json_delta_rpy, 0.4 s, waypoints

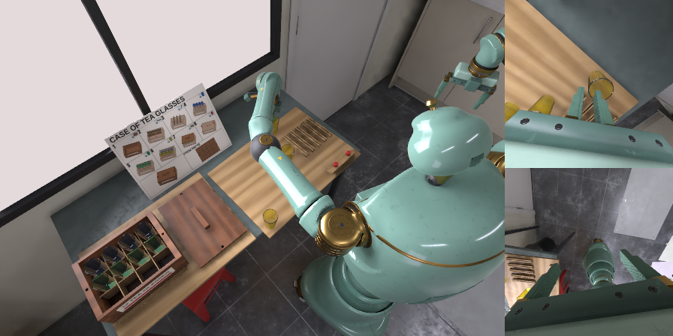R 341 -362 316, 1 0 -100, -74 -67 -1, 110. L 654 182 127, 5 -5 -100, 76 -65 7, 18. Base. Camera -94 494 1066, 50 -14 -85, -35 -94 -5

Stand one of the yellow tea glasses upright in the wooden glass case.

{"right": {"position": {"x": -0.3, "y": 0.7, "z": 0.3}}, "left": {"position": {"x": 3.6, "y": -2.4, "z": -42.4}, "rotation": {"roll": 0.6, "pitch": -0.1, "yaw": 0.0}}, "base": {"forward": 0.1, "left": -0.1, "turn_left": 0.0}}
